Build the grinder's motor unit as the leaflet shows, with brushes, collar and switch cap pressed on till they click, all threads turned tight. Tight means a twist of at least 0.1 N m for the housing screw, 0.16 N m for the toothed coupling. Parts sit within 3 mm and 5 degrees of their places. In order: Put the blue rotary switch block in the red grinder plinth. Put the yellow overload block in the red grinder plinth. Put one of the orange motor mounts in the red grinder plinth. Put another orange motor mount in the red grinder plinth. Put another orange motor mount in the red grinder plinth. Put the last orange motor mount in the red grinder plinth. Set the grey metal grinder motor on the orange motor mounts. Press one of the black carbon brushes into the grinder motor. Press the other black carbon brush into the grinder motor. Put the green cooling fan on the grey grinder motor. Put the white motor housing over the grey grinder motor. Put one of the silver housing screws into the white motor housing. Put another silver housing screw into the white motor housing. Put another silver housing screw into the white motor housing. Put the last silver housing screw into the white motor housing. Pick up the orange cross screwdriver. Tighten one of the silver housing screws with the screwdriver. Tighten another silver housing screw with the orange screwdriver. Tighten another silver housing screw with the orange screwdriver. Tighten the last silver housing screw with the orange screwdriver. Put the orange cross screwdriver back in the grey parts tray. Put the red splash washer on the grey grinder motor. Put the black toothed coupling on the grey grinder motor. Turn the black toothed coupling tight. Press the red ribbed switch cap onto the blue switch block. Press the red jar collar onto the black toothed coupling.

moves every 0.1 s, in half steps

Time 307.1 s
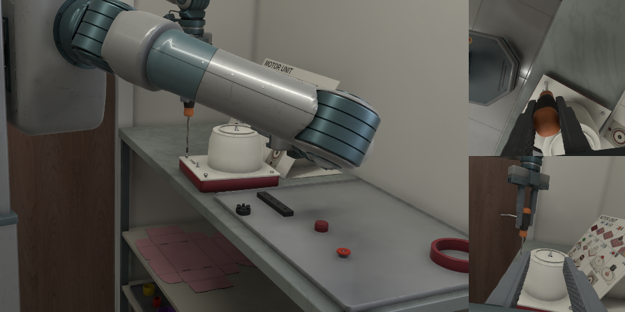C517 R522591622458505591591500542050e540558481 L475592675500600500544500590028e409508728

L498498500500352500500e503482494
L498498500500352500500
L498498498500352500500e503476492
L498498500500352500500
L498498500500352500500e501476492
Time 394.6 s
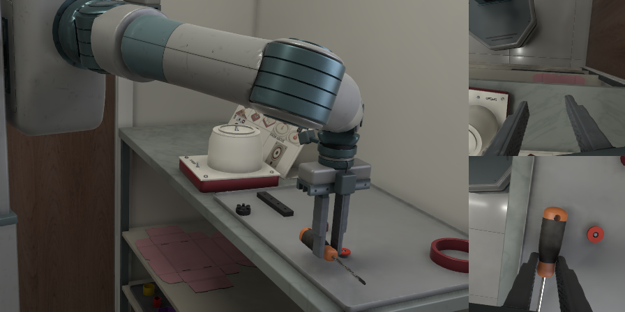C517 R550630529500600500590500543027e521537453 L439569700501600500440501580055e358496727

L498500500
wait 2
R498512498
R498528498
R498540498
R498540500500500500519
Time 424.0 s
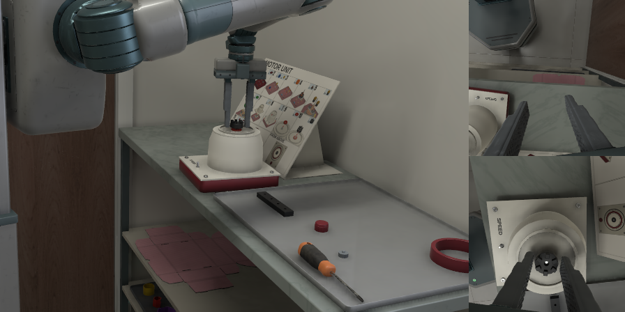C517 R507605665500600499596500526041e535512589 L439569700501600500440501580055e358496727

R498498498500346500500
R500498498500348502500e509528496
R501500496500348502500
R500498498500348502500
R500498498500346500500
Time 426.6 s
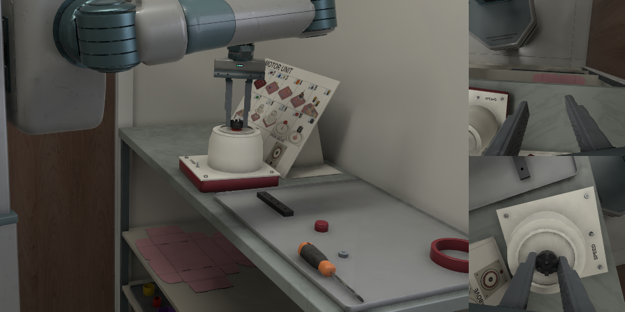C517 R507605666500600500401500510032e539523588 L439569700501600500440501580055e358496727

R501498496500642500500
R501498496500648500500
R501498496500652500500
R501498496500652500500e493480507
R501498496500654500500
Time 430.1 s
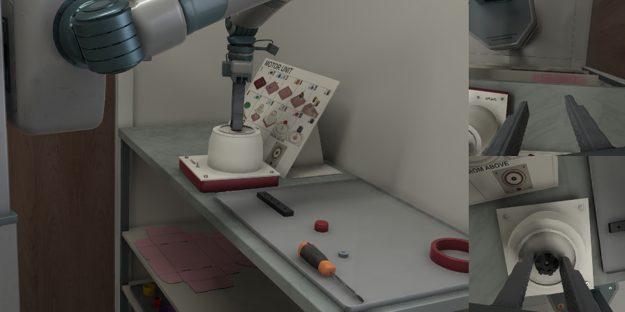C517 R507605665500600499519499402040e531502592 L439569700501600500440501580055e358496727

R499498496500348500500
R499498496500346500500
R499498496500346500500e515536495
R500498498502346502500
R500498498500348502500
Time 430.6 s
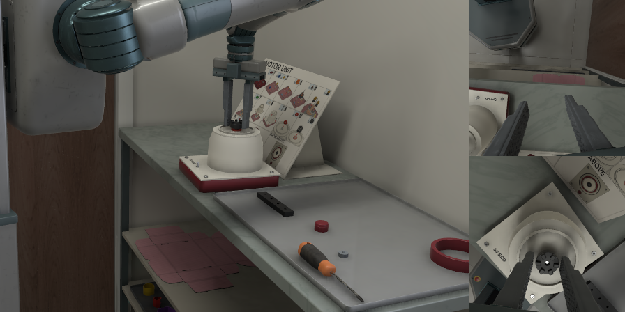C517 R507605665500600499594500467040e534509590 L439569700501600500440501580055e358496727

R502498498500348502500e511530496
R501498496500346500500
R501500496502346500500
R499500496502346500500
R498498498500346500500
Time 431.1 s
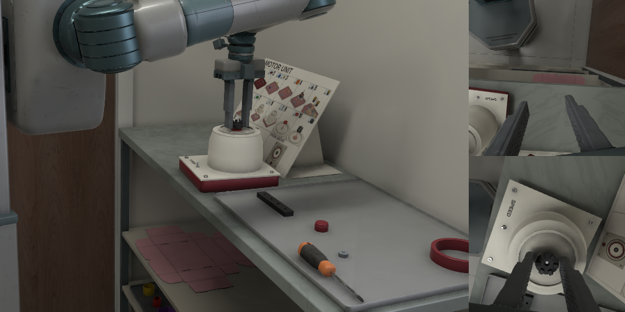C517 R507605665500600500576500565040e537515589 L439569700501600500440501580055e358496727

R500498498500346500500e504524503
R500498498500348500500
R500498498500348500500
R500498498500348500500
R500498498500346500500
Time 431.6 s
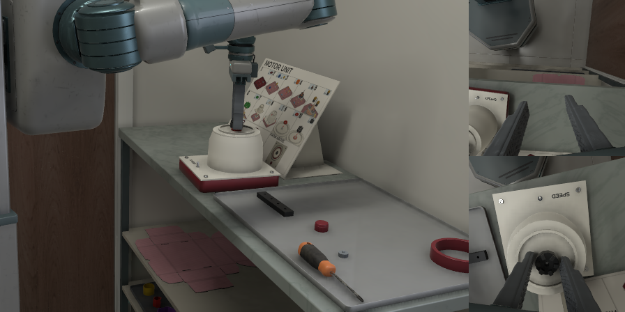C517 R507605665500600500483500599040e538519588 L439569700501600500440501580055e358496727

R498498498500346500500e502520502
R498498498500346500500
R498498498500354500500
R498498498500392500500
hold
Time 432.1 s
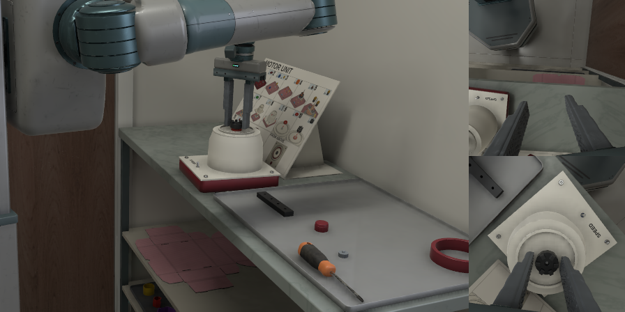C517 R507605666500600500408500540040e539523588 L439569700501600500440501580055e358496727

hold
hold
hold
hold
R499498496500500500484
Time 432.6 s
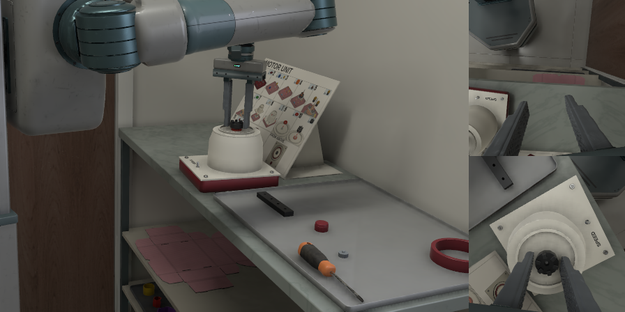C517 R507605666500600500404500529040e539523588 L439569700501600500440501580055e358496727

hold
hold
hold
R499498496500508500500
R501498496500546500500
R501498496500590500500e495490507
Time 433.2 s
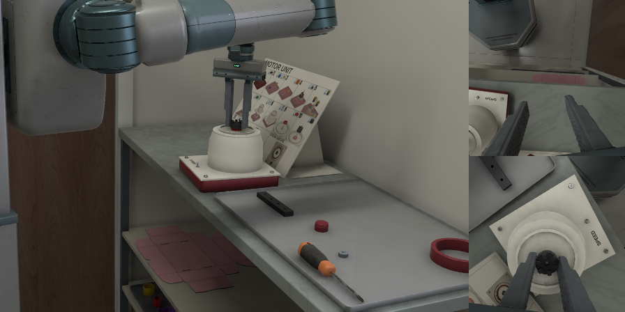C517 R507605666500600500406500535033e539523588 L439569700501600500440501580055e358496727

R501498496500626500500
R501498496500644500500
R501498496500650500500
R501498496500652500500e493482507
R499498496500654500500
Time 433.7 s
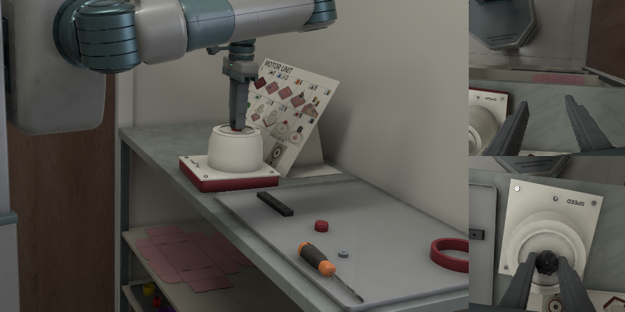C517 R507605665500600500471500596033e538520588 L439569700501600500440501580055e358496727

R499498496500654500500
R499498496500654500500
R499498496500654500500
R499498496500654500500e490478508
R499498496500654500500
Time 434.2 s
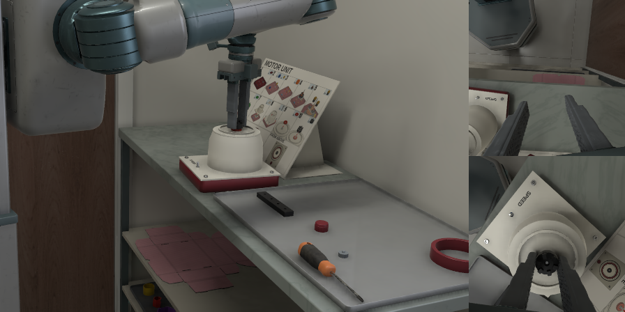C517 R507605665500600500568500573033e537516588 L439569700501600500440501580055e358496727

R499498496500654500500
R499498496500654500500
R498498498498654500500e486474512
R498498498498652500500
R498498498500652500500
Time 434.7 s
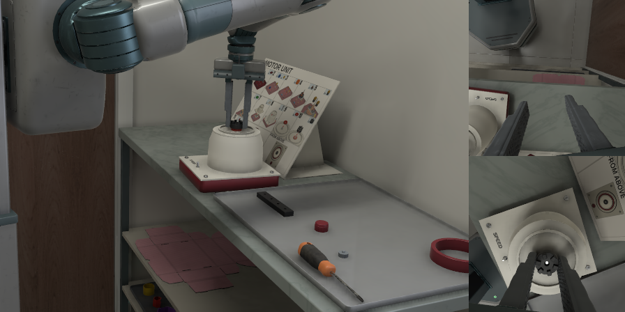C517 R507605665500600500597500478033e535510590 L439569700501600500440501580055e358496727

R498498498500654500500
R498498498500654500500e479466512
R500498498500654500500
R500498498500654500500
R500498498500654500500
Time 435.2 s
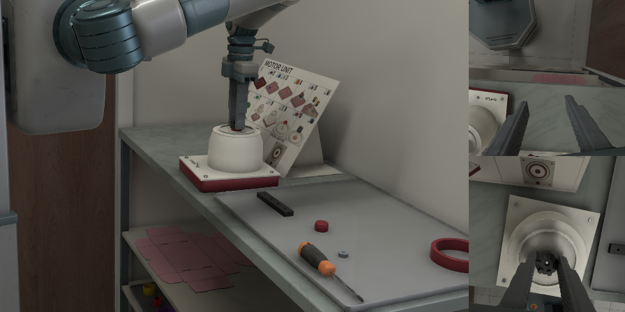C517 R507605665500600500530500405033e531503591 L439569700501600500440501580055e358496727

R500498498500654500500
R500498498498646500500
R498498498498606498500
R499498496500562498510
R501498496500528500508
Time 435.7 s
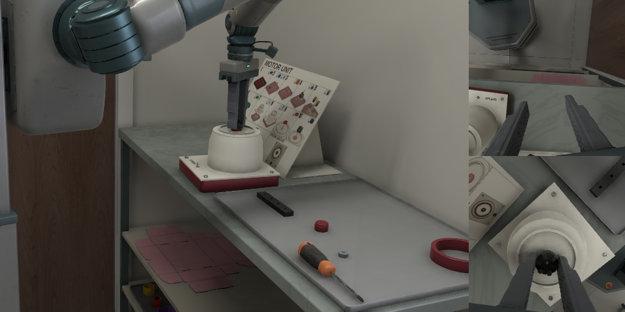C517 R507605666500600500448500414034e527497593 L439569700501600500440501580055e358496727

R501498496500510500500
hold
R499500496500492500500
R498498498500454500500
R498498498500408500500
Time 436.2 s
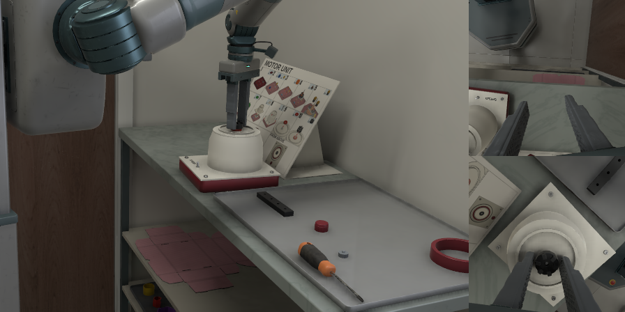C517 R507605665500600500450500414041e527497593 L439569700501600500440501580055e358496727

R499498496500374500500
R501498496500356500500
R499500496500350500500
R499498496500348500500
R501498496500348500500e517538495
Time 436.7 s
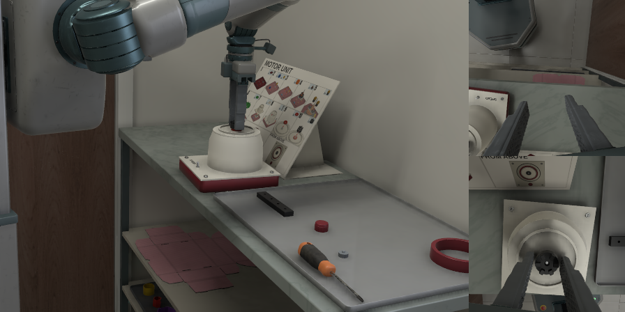C517 R506605665500600499539499408041e532505591 L439569700501600500440501580055e358496727

R500498498500346502500
R501498496500346502500
R500498498502346502500
R501498496502348500500e513532494
R501498496502348500500
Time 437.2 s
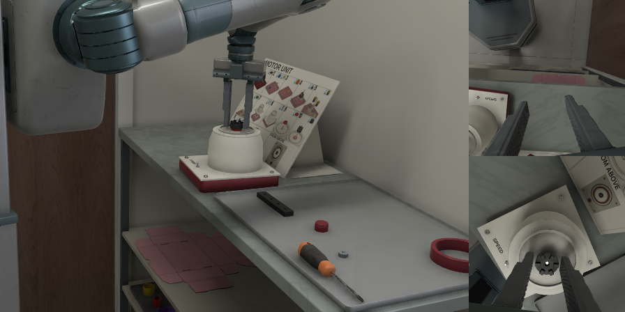C517 R507605665500600499599500487041e535511589 L439569700501600500440501580055e358496727

R498498498500346500500
R500500498500346500500
R500498498500346500500e506528501
R501500496500348500500
R500498498500348500500
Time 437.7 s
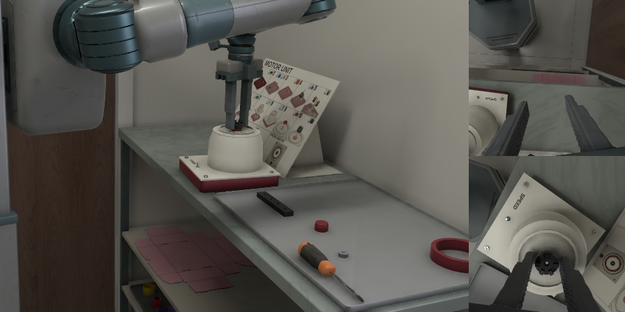C517 R507605665500600500561500579041e537516589 L439569700501600500440501580055e358496727

R500498498500346502500
R500498498500346500500e501520504
R500498498500346500500
R498498498500346500500
R499498496500346500500
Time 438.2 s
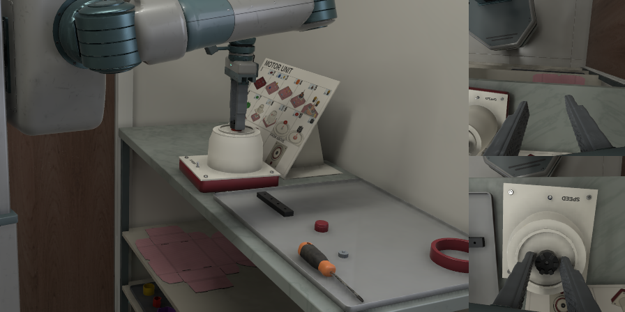C517 R507605665500600500463500593041e538520588 L439569700501600500440501580055e358496727

R498498498500348500500
R498498498500354500500
R498498498500394500500e499510504
R498498498500438500500
hold
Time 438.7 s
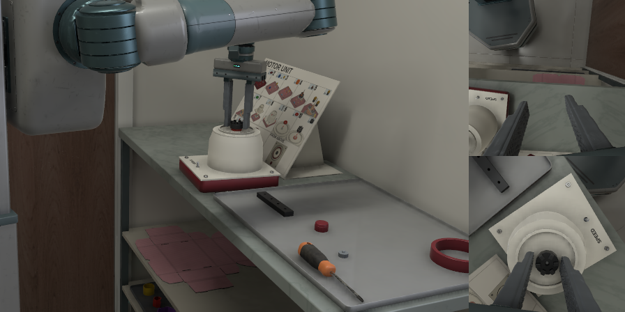C517 R507605666500600500406500533041e539523588 L439569700501600500440501580055e358496727

hold
hold
hold
R499498496500500500483
hold
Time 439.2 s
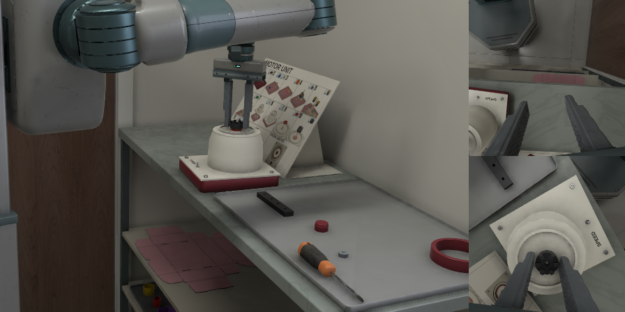C517 R507605666500600500405500530032e539523588 L439569700501600500440501580055e358496727

hold
hold
R499498496500508500500
R501498496500546500500
R501498496500590500500
R501498496500626500500
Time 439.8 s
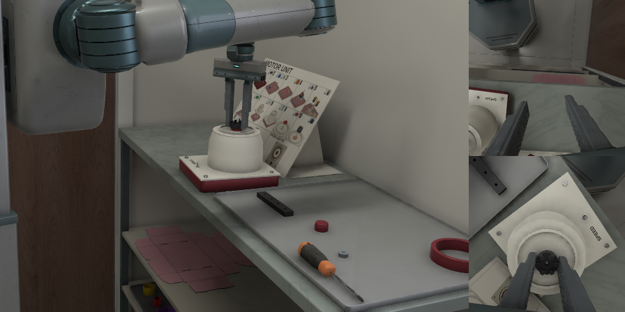C517 R507605666500600500412500547032e539522588 L439569700501600500440501580055e358496727

R501498496500644500500e495488505
R501498496500650500500
R501498496500652500500
R499498496500654500500e493478505
R499498496500654500500
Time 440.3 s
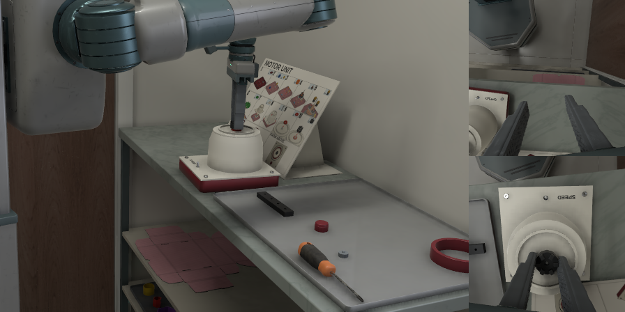C517 R507605665500600500492500600032e538519588 L439569700501600500440501580055e358496727

R499498496500654498500
R499498496500654500500
R499498496500654500500
R499498496500654500500
R499498496500652500500e488476510
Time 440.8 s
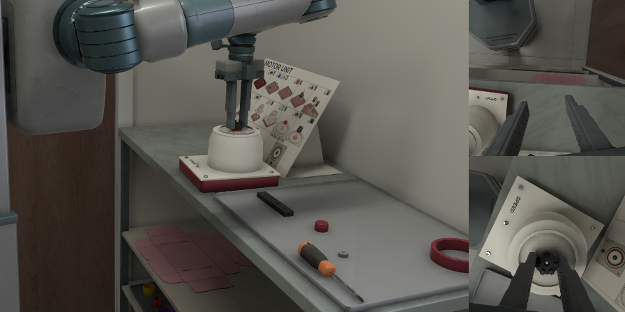C517 R507605665500600500582500557032e537515588 L439569700501600500440501580055e358496727

R499498496500652500500
R498498498498654500500
R498498498498654500500
R498498498498654500500
R498498498500654500500e484470511
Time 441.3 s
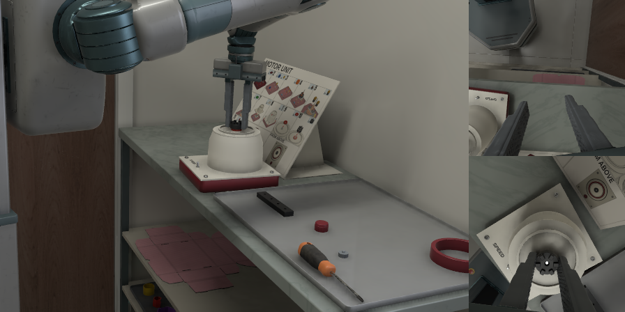C517 R507605665500600500591500458032e535510590 L439569700501600500440501580055e358496727

R498498498500654498500
R498498498500654498500
R500498498500654500500
R500498498500654500500
R500498498500652500500
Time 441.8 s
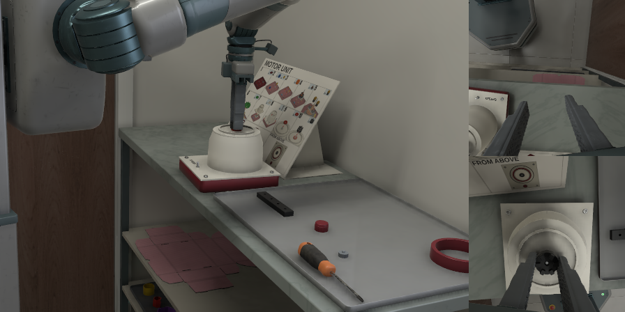C517 R507605665500600500509500400032e531503591 L439569700501600500440501580055e358496727

R500498498498646500500e470462517
R500498498498608500500
R500498498498562500510
R501498496500526500508
hold
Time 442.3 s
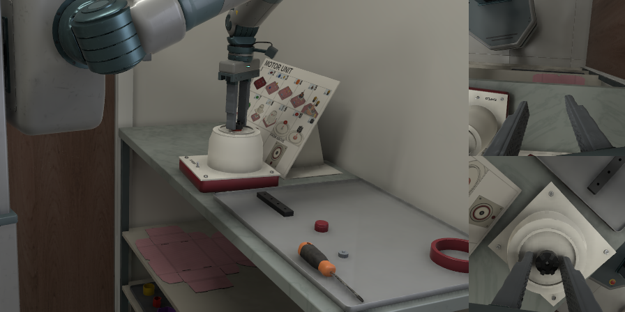C517 R507605666500600500446500416040e527497593 L439569700501600500440501580055e358496727

hold
R499498496500494500500
R499498496500454500500
R499498496500410500500
R499498496500374500500
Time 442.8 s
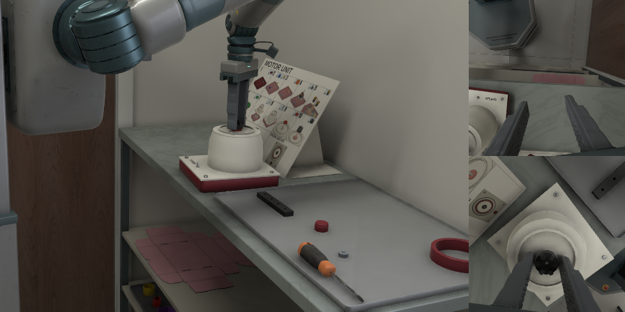C517 R506605665500600500462499408040e528499593 L439569700501600500440501580055e358496727

R500498498500356500500
R498500498500350500500
R500498498500348500500
R501498496502346500500
R501498496502346500500
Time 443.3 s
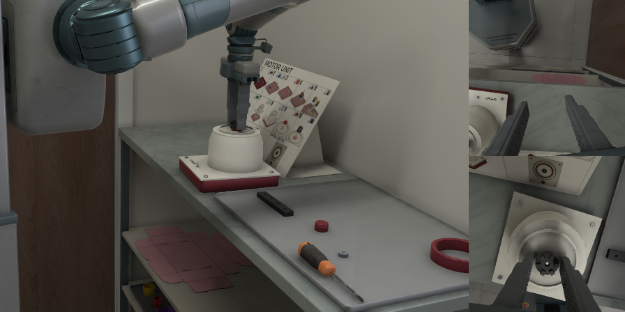C517 R507605665500600499557499418040e533507591 L439569700501600500440501580055e358496727

R499500494502346500500e515536495
R501498496500348500500
R500498498500348500500
R500498498500348500500
R500498498500346502500e509528498
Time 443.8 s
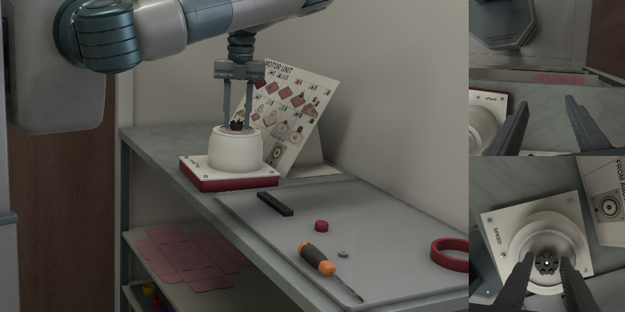C517 R507605665500600500600500507040e536513589 L439569700501600500440501580055e358496727

R501498496500346500500
R498498498500346500500
R499500496500346500500
R500498498500346500500
R500498498500348502500
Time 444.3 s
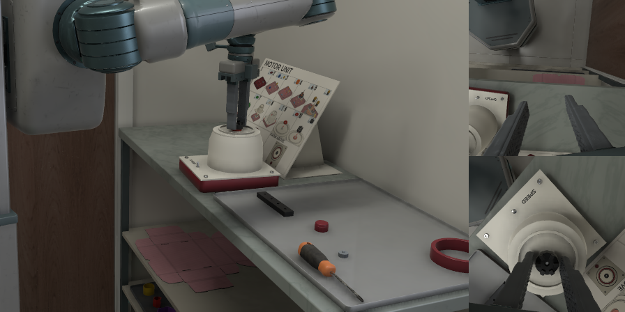C517 R507605665500600500544500590040e537518588 L439569700501600500440501580055e358496727

R500498498500348502500e504522499
R500498498500348502500
R498498498500346500500
R498498498500346500500
R498498498500346500500e502518500
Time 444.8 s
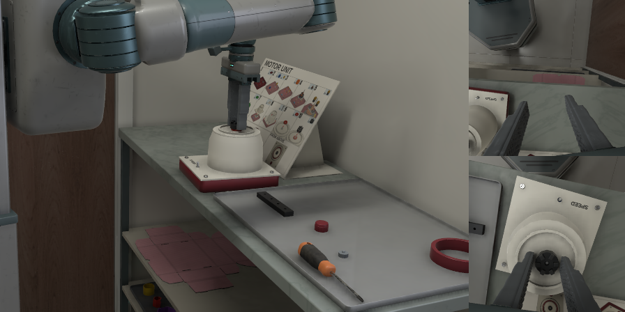C517 R507605665500600499445500583040e538522588 L439569700501600500440501580055e358496727

R498498498500354500500
R498498498500392500500
hold
hold
hold
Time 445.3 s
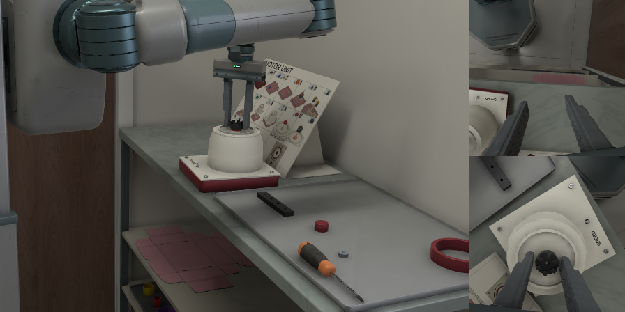C517 R507605666500600499405500531040e539524588 L439569700501600500440501580055e358496727

hold
hold
R501498496500500500484
hold
hold
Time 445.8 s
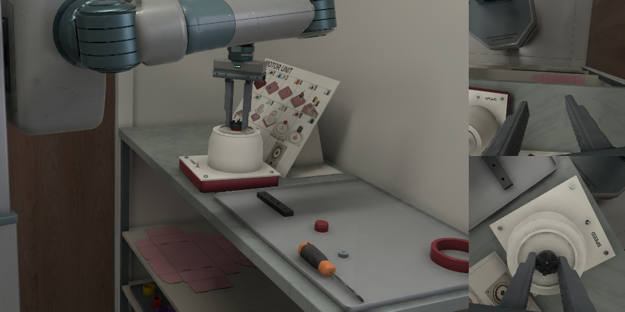C517 R507605666500600499405500530033e539524588 L439569700501600500440501580055e358496727

hold
R498498498500508500500
R501498496500546500500
R501498496500590500500e498492502
R501498496500626500500
R499498496500642498500
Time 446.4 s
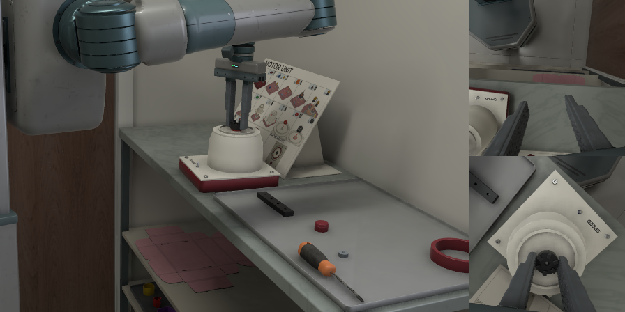C517 R507605666500600499422500562033e538522588 L439569700501600500440501580055e358496727

R499498496500648498500
R499498496500650498500e495484503
R501498496500652500500
R501498496500654500500e493478505
R499498496500654498500
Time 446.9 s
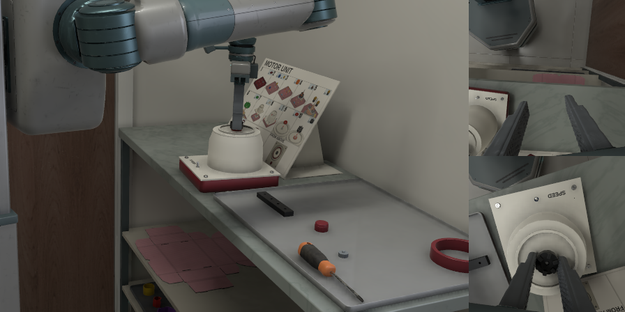C517 R507605665500600500512501599033e538519588 L439569700501600500440501580055e358496727

R499498496500652498500
R499498496500652498500
R499498496500652500500
R499498496500654500500e491476506
R498498498500654500500
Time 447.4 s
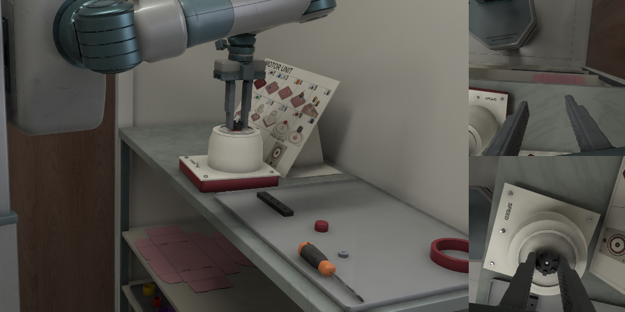C517 R507605665500600500591500540033e537515589 L439569700501600500440501580055e358496727

R498498498500652500500
R498498498500652498500
R498498498500652498500
R498498498500652500500e484470511
R500498498500654500500
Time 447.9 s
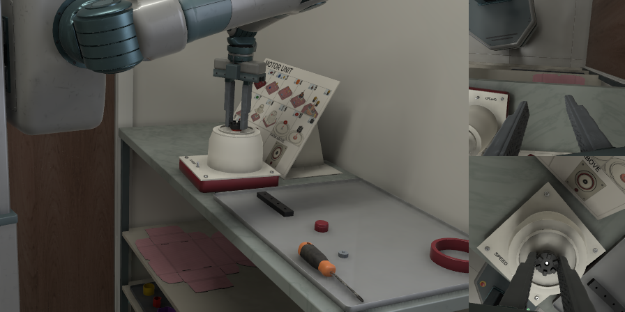C517 R507605665500600500581500442033e534509590 L439569700501600500440501580055e358496727

R500498498500654500500
R500498498498654500500
R500498498498646500500
R500498498498614500500
R501498496500578500500
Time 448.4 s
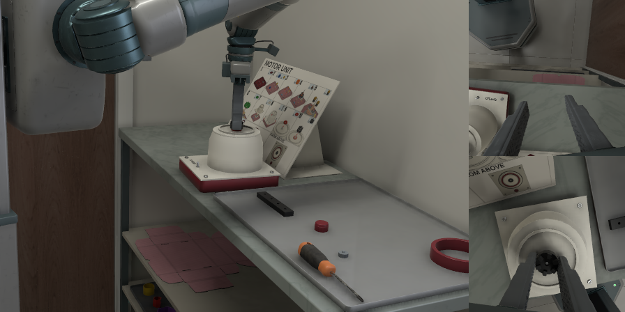C517 R507606665500600500496500400033e531503591 L439569700501600500440501580055e358496727

R501498496500550500500
R501498496498536500500
R501498496498530500500
R501498496498528500500
R499498496498522500500
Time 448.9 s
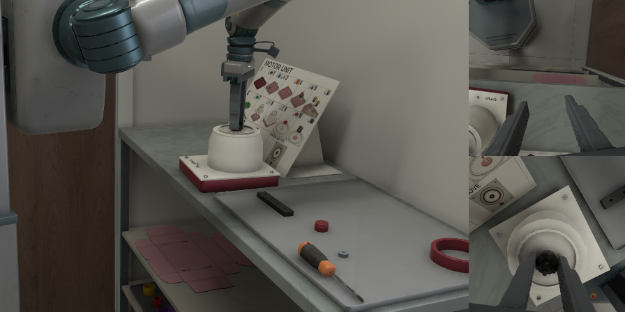C517 R507606666500600500469500405033e530501592 L439569700501600500440501580055e358496727

R499498496498518500500
R499498496498514500500
R499498496500512500500
R501498496500510500500
R501498496500510500500
